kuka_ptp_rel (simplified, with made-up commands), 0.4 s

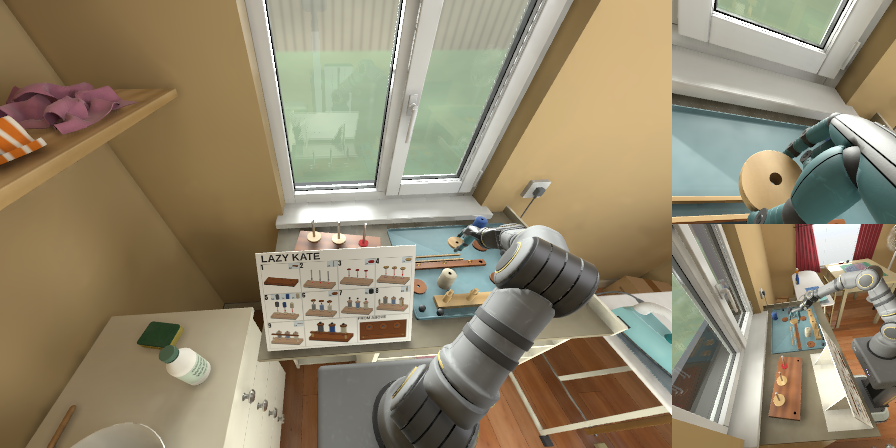R joints 52 38 9 89 48 29 -46, 515 -307 122, 19 32 -93, 86 -52 0, 35, tips 11 7 104, 12 70 106, 5 38 52. Torso joints 589. Base. Camera 21 153 717, 72 -5 -69, -6 -100 0

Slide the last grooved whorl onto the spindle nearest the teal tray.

PTP_REL {A1 -5.87, A2 -1.03, A3 3.05, A4 -2.97, A5 -4.89, A6 7.56, A7 -0.82}
GRIP(20.0)
SET_thumb({thumb_x 1.4, thumb_y -0.7, thumb_z -0.1})
